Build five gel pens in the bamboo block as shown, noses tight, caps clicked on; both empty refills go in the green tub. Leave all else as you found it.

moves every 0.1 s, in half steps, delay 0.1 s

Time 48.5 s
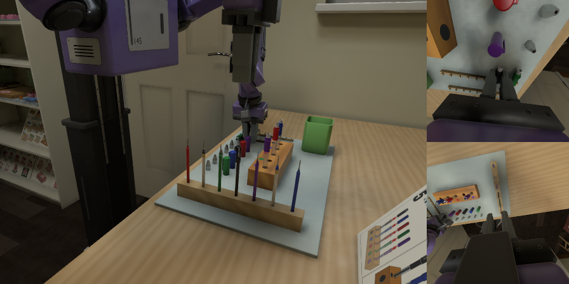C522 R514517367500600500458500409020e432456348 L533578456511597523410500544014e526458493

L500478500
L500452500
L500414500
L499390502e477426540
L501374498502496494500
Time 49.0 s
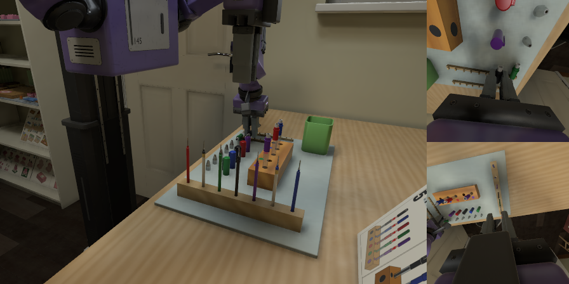C522 R514517366500600500458500409020e432456348 L533571456512597523410500544014e525453496

L503378495502490484500
L509410487500478466500
L516450482494468449500
L519480477485464438500
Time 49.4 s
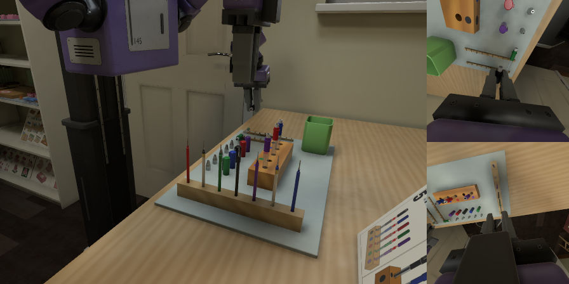C522 R514517367500600500458500409020e432456348 L533551455519595523408509539014e517439501

L521488473475466435500e420472433
L520488472462468439500e436478449
L519488474455472443500e465492470
L514490473444476451500e493502490
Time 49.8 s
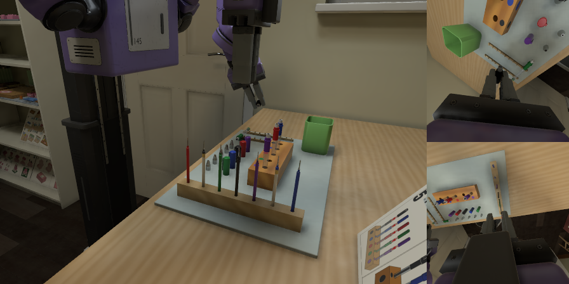C522 R514517366500600500458500409020e432456348 L537548450549585519413546516014e505434490

L514490473438480456500e510510500
L514490470433482462500e512510501
L511488471429484469500e510510497
L509488470424488475500
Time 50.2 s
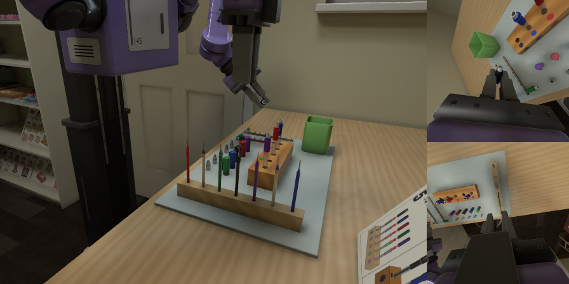C522 R514517367500600500458500409020e432456348 L540546446570572499429569484014e505434489

L508488471422492481500
L507490473422494489500
L506490475421498493500
L504490473420500499500
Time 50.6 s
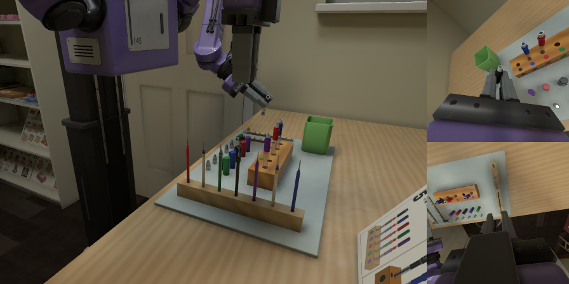C522 R514517367500600500458500409020e432456348 L541544440579556474440561449014e507437489

L503488475420504505500
L503488475421506510500e535532506
L504492473425508513500e535538503
L522506462437508512500e535550496
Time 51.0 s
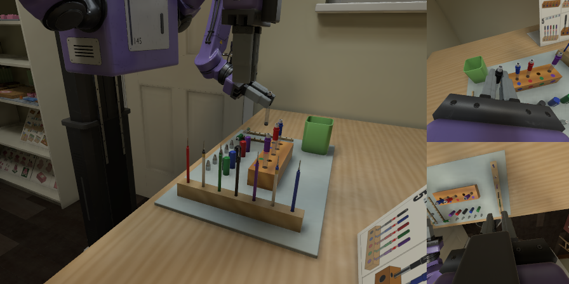C522 R514517367500600500458500409020e432456347 L542542436577539450438529427014e514442490

L539520452454506509500e537562492
L548528453475504504500e530554492
L542528461e522540493
L526518477
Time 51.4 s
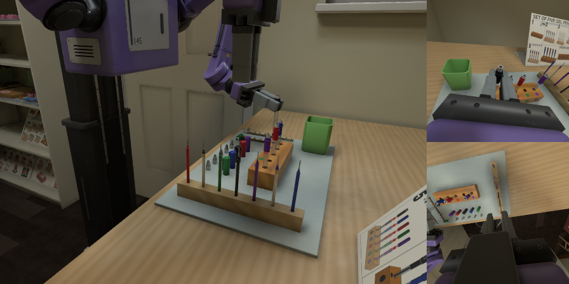C522 R514517367500600500458500409020e432456348 L547544429573526437435501424014e520451489

hold
hold
hold
hold
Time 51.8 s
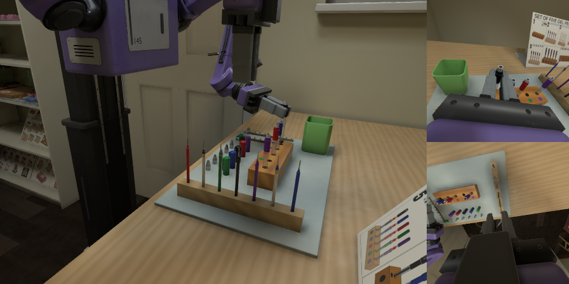C522 R514517367500600500458500409020e432456347 L551547426573526437434500424014e521454489

L500500500
L499502502
L499506502
L499510502
L500512500
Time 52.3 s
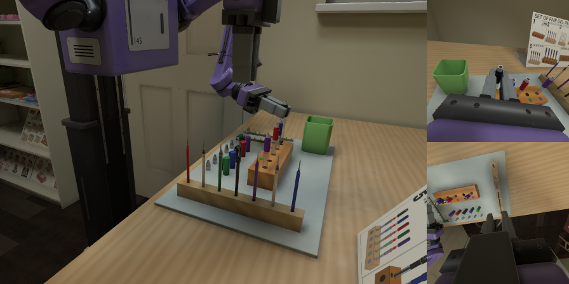C522 R514517367500600500458500409020e432456348 L551547426573526437434500424014e521454489

L498514499
L498514499
L499514502
L499512502
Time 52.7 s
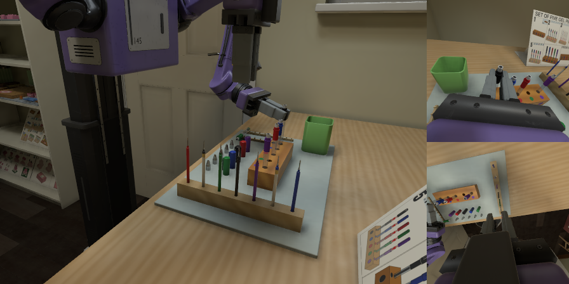C522 R514517367500600500458500409020e432456348 L550549426573526437434500425014e522456487

L499514502
L500514500
L500514500
L500514500
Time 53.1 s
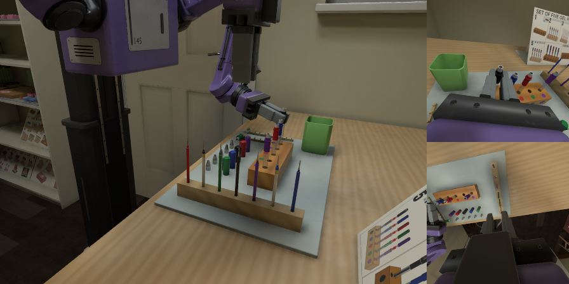C522 R514517367500600500458500409020e432456348 L550552426573526437434500424014e522459487

L500514500
L500514500
L500514500
L500514500
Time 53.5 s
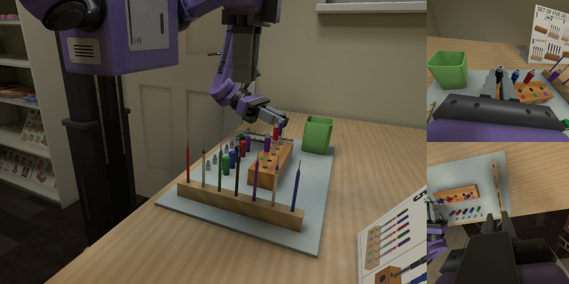C522 R514517367500600500458500409020e432456348 L550554426573526437435500424014e522461486

L499512502
hold
hold
L500500500
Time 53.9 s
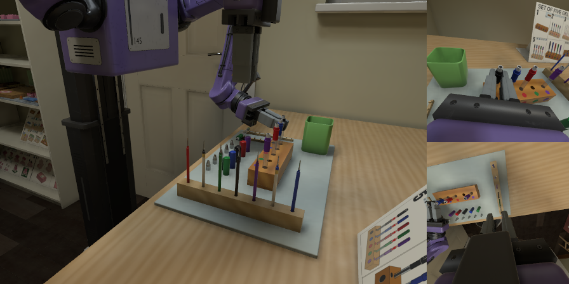C522 R514517367500600500458500409020e432456348 L550556426573526437434500424014e523463485

hold
hold
L500500500498500499510
L500500500498500499509
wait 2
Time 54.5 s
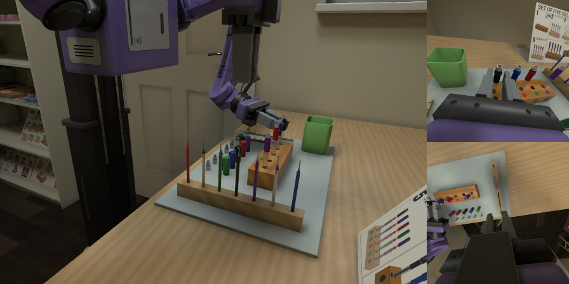C522 R514517367500600500458500409020e432456348 L550556426573525437434500424023e522463485

L495496507
L483488517e505488513
L465476532503504502500e509474529
L450464546514512505500
